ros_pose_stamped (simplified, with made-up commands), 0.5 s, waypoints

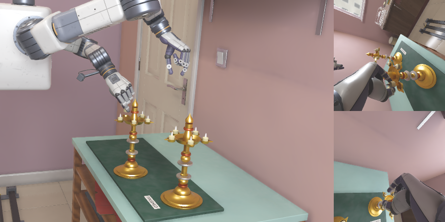R 540 -201 1234, 0 0 -100, 86 -50 0, 14, tips 15 26 125, 15 67 126, 6 43 74, -10 40 66, -22 39 59. L 420 -30 1060, 50 0 -87, 0 100 0, 5, tips 15 -33 124, 15 -61 126, 7 -45 65, -10 -42 58, -21 -41 53. Base. Camera -83 -1474 1440, 41 88 -24, 91 -40 8
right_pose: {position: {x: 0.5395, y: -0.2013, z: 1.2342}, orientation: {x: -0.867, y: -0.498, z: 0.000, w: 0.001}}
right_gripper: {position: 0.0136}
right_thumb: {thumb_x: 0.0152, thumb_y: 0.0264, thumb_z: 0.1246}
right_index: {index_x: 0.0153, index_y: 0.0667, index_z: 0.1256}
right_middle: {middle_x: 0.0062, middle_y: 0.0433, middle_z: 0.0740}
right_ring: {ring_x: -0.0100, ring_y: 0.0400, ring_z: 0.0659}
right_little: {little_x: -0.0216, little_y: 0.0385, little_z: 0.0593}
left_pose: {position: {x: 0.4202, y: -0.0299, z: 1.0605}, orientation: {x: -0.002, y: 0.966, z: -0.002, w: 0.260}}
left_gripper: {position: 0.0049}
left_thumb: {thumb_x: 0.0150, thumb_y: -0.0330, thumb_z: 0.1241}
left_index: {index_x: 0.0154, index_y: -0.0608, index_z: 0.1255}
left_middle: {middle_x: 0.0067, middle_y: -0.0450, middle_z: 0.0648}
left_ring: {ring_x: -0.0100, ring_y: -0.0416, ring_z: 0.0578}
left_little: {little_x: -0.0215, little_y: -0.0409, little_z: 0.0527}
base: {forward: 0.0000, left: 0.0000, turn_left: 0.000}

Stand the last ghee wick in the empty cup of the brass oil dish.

right_pose: {position: {x: 0.5396, y: -0.2014, z: 1.2342}, orientation: {x: -0.867, y: -0.498, z: -0.001, w: -0.001}}
right_gripper: {position: 0.0129}
right_thumb: {thumb_x: 0.0152, thumb_y: 0.0265, thumb_z: 0.1246}
right_index: {index_x: 0.0153, index_y: 0.0672, index_z: 0.1258}
right_middle: {middle_x: 0.0059, middle_y: 0.0432, middle_z: 0.0733}
right_ring: {ring_x: -0.0101, ring_y: 0.0399, ring_z: 0.0656}
right_little: {little_x: -0.0211, little_y: 0.0387, little_z: 0.0588}
left_pose: {position: {x: 0.4225, y: -0.0247, z: 1.0521}, orientation: {x: -0.002, y: 0.966, z: -0.001, w: 0.259}}
left_gripper: {position: 0.0000}
left_thumb: {thumb_x: 0.0152, thumb_y: -0.0407, thumb_z: 0.1221}
left_index: {index_x: 0.0164, index_y: -0.0538, index_z: 0.1236}
left_middle: {middle_x: 0.0067, middle_y: -0.0450, middle_z: 0.0646}
left_ring: {ring_x: -0.0102, ring_y: -0.0419, ring_z: 0.0575}
left_little: {little_x: -0.0209, little_y: -0.0409, little_z: 0.0527}
base: {forward: 0.0000, left: 0.0003, turn_left: 0.000}
